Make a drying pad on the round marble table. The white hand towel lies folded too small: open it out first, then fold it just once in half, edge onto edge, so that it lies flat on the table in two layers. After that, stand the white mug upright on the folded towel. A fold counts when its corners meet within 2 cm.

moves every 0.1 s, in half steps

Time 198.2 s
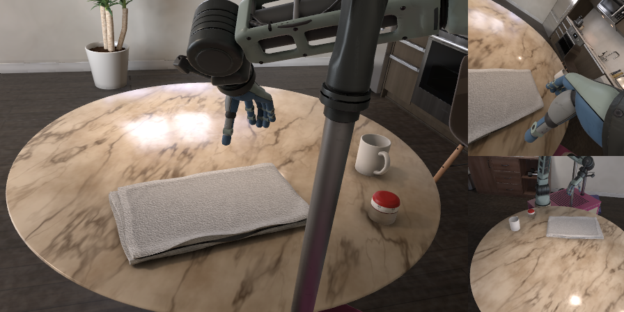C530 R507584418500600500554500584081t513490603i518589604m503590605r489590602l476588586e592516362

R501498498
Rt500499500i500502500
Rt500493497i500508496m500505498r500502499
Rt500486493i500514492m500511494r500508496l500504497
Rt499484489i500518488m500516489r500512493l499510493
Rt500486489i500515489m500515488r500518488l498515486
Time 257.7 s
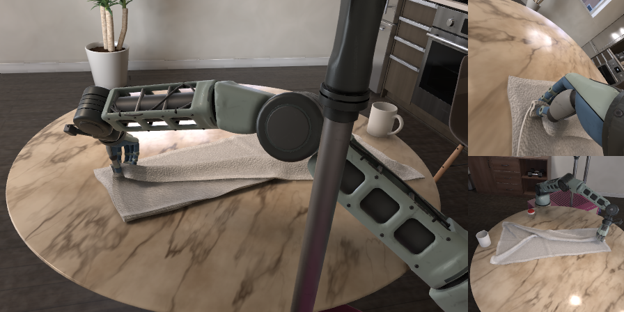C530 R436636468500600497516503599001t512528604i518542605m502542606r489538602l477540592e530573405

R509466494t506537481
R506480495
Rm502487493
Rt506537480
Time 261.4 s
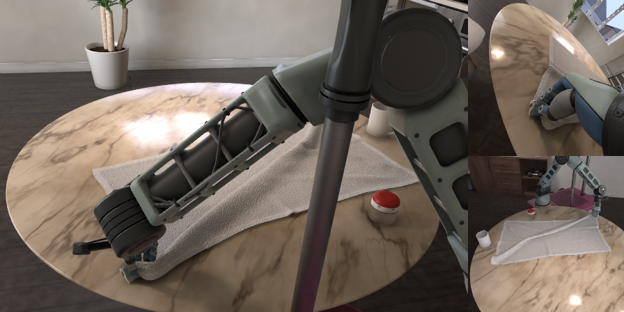C530 R460643390500600500482500598001t513529605i518543606m503542607r489538602l477540592e551535372

R501504496
hold
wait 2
Rt503532484i498483492m501490494r500503501l499503500
Rt501513495i499499498m500504498r500509501l497513502
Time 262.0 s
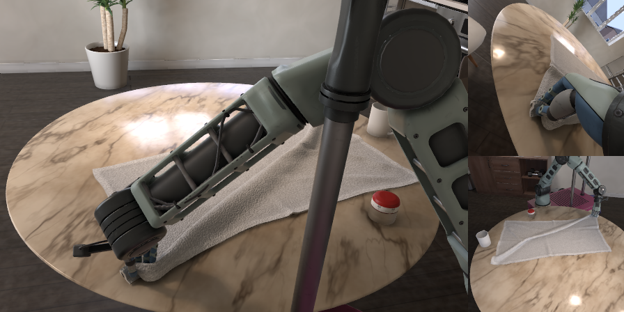C530 R460643390500600500481500598001t513529605i518543606m503542607r489539602l477540592e551535372

Rt500492500i500516500m500519500r500520501l498522501
Rt500484500i500520499m500521499r499522500l500522499
Rt500481500i500520499m501517499r501516499
Rt500489500i500511500
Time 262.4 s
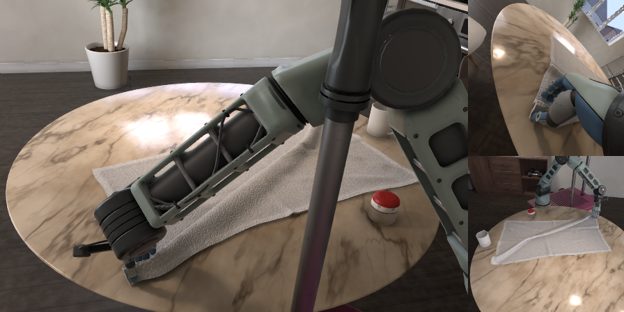C530 R460643390500600500481500598037t513515605i518564605m503564605r489562603l476565592e551535372

Rt500497500i500503500m501503500r501504499l501503500
hold
hold
hold
R501484498
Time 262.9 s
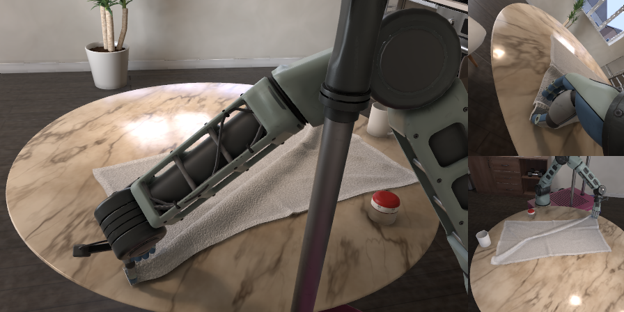C530 R460643390500600500481500598039t513514605i518565605m504565605r490565602l477567592e551535372

R501462498502500501500
R500446503
R500438510
R499448532500494500500
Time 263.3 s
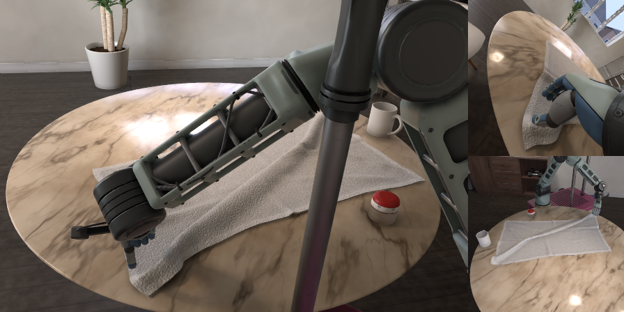C530 R460633391500600501481499598039t513514605i518565605m504565605r490565602l477567592e556531371

R496466559500482500500
R496484584500476500500
R496494596500474500500
R497498599500474500500
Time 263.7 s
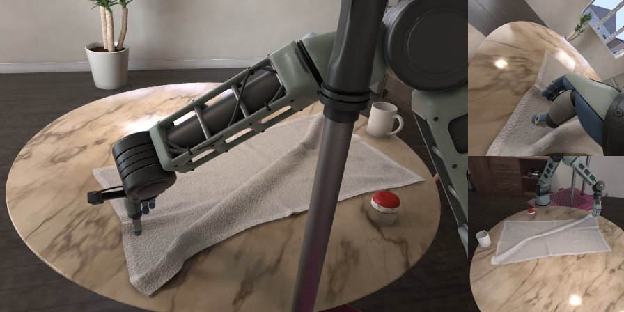C530 R459628405500600501468499595039t513514605i518565605m504565605r490565602l477567592e561530378

R496500604500472500500
R495502601500472500500e517516562
R497500602500474500500
R497502599500474503500
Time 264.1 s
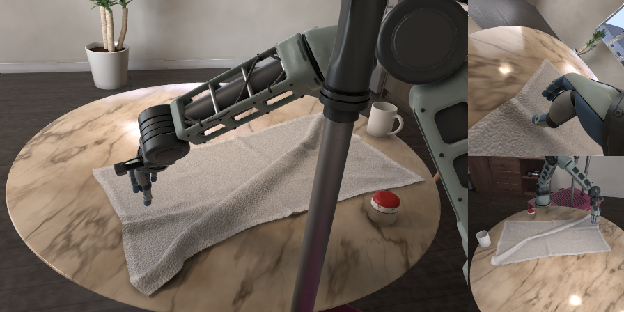C530 R457629431501600501447500585039t513514605i518565605m504565605r490565602l477567592e564534391

R495504601500472503500
R494510602500474500500t500498500i500502500m500502500r500502500l500502500
R493516601500478500500
R492522596502480501500
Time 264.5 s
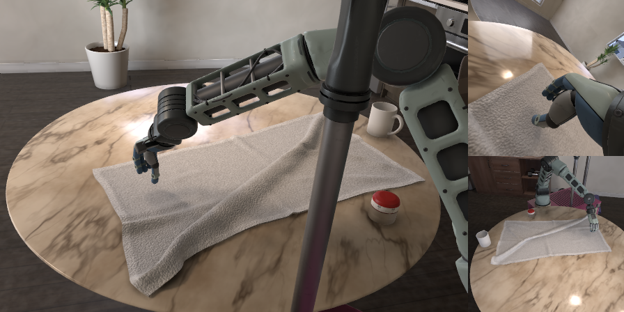C530 R456631451500600500433500574040t513513605i518566605m504566605r490566602l477568592e567542407

R490526595502482501500
R490528592500484500500
R491526583499484502500
R495522568499486502500
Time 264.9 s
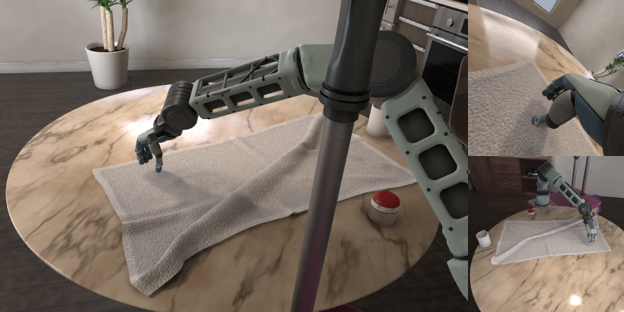C530 R454638474500600500422500563042t513512605i518567605m504567605r490567602l477569592e567556424

R496518546502490501500
R495520526502494501500
R499520512e500522517
R500520503
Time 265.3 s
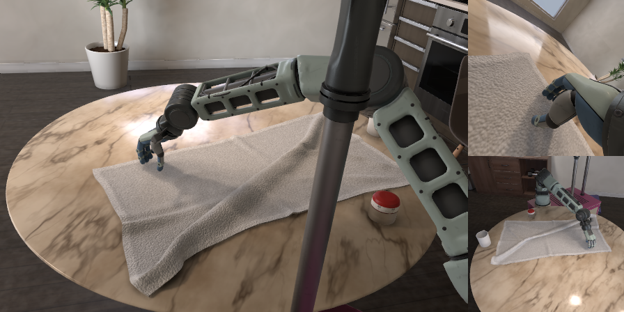C530 R453643482499600500419499559042t513512605i518567605m504567605r490567602l477569592e568563430

R501522498
R486516502
R468508514
R451508523
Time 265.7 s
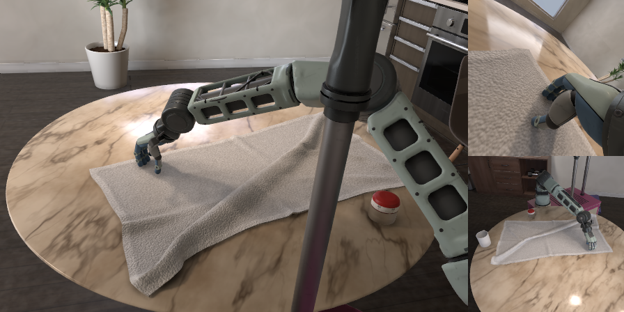C530 R449645483499600501419499559043t512510605i518566605m504565605r490567602l477569592e565567431

R443508527
R445508524i500502501m499503501
R453508520t501504500
R471508513i500503501
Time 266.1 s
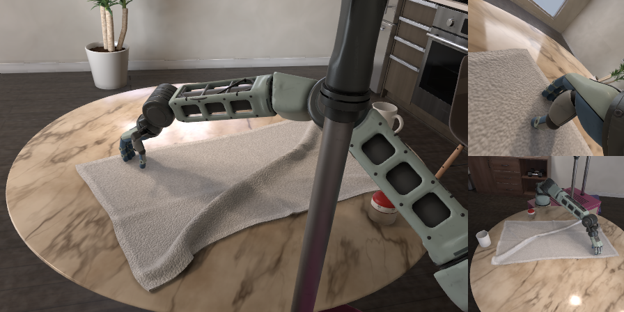C530 R438645489499600500419499559044t512509605i517565605m503566605r490567602l477569592e555579433

Rt501504500i500504500m500504501
Rt502504500
hold
Ri501503500
R498508496t501504500i501503500m500503501
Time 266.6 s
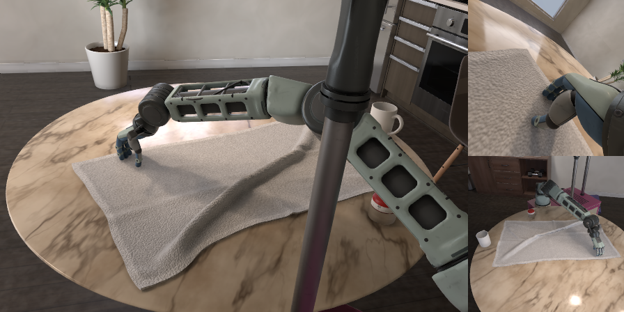C530 R437645490499600501419499559044t512511605i517567605m503567605r490567602l477569592e553580433

R497508498
R488508503
R476508512
R471508516t502503499
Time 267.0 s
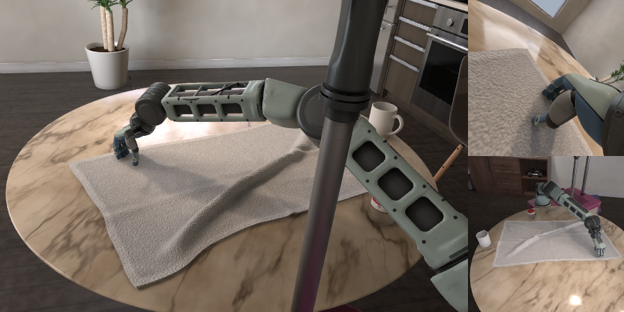C530 R434645491499600501419499559043t512512605i518568605m503567605r490567602l477569592e550584432

R474504515
R481484509t501502499
R494462505i500501500
R516450512500502500500t500499501m500501500
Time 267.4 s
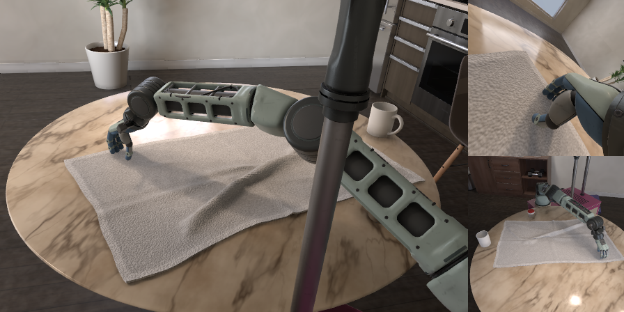C530 R430641494499600500419499559042t514515604i518569605m503569606r490567602l477569592e545589431

R539456524500506500500t499497501i500498500m500498499
R566472541500510500500e551466522
R585484550500514500500e566464528
R593490553500514500500e568464525
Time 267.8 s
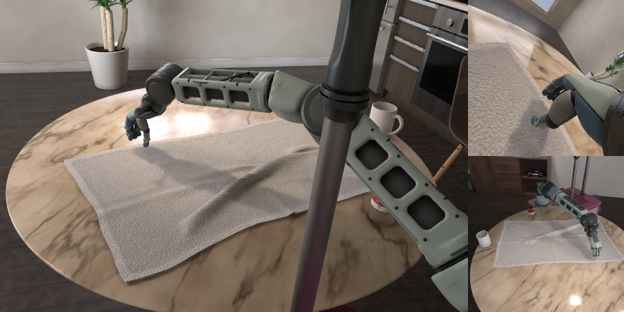C530 R443636503499600500424499565043t513512605i518568605m503568605r490567602l477569592e555582435

R593490553500514500500e565466520
R594492554501516498500e561470518
R594490554501514498500
R593490553500514500500
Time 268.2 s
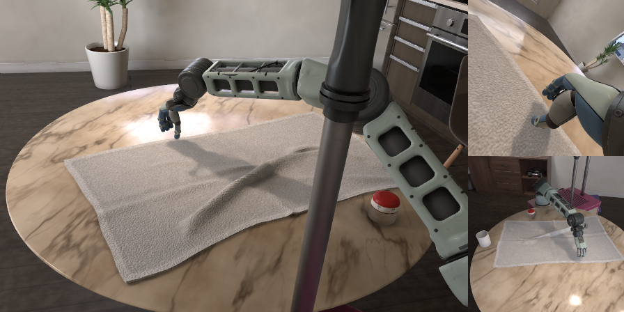C530 R464634515500600501431499573043t513512605i518568605m503568605r490567602l477569592e569575439

R593492556500514500500
R591492555500514500500
R594492554500514500500t500498500i500502500m500502500r500503500l500503500
R595494550500514500500
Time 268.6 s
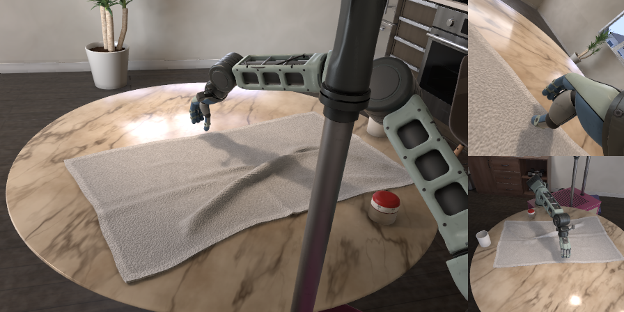C530 R484633528500600500440499580044t513512605i518568605m503568605r490568602l477570592e581571441

R597498547500514500500m500501500r500502500e555488510
R597500544500514500500e557490510
R600504543500514500500e556490509
R598506539500512500500e552492506
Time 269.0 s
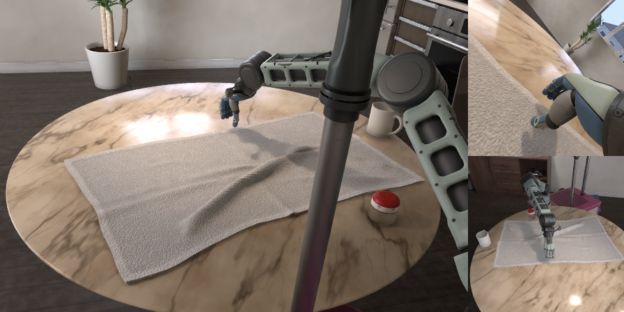C530 R503634537500600500448500585047t513510605i518569605m503569605r490570602l477572592e593568443

R599508541501512498500e552494506
R599508541501512498500
R601506542500514500500
R600506539500514500500
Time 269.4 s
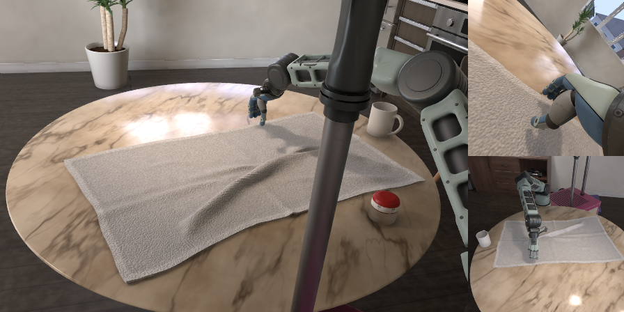C530 R525636547500600501456500590047t513510605i518569605m503569605r490570602l477572592e604568445

R596506538500512500500
R590506536500510500500
R584506534500510500500
R561508525502508501500
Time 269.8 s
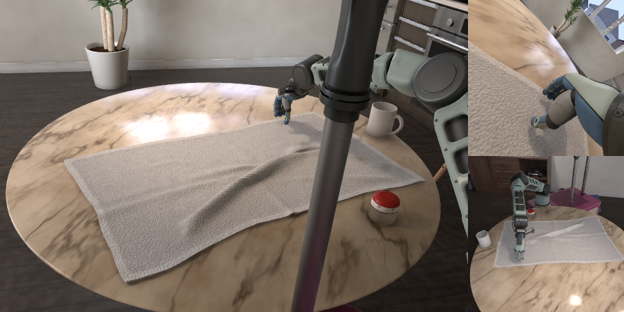C530 R548638557500600500465500594047t513510605i518569605m503569605r490570602l477572592e613569446

R539512514500506500500
R522516507
R509520502
R501522498
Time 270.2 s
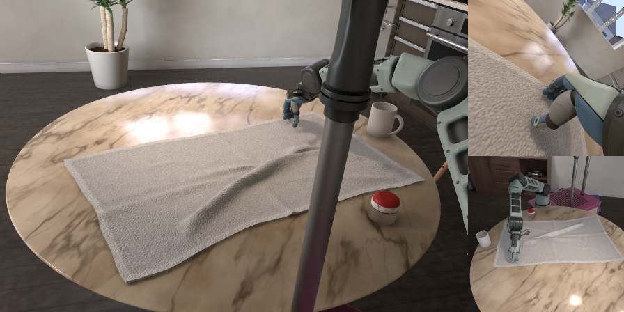C530 R554642559500600500468500595047t513510605i518569605m503569605r490570602l477572592e615571447

R497522500e501512508
R485512511e492524514
R471504523501498498500
R459504532501496498500t500501500
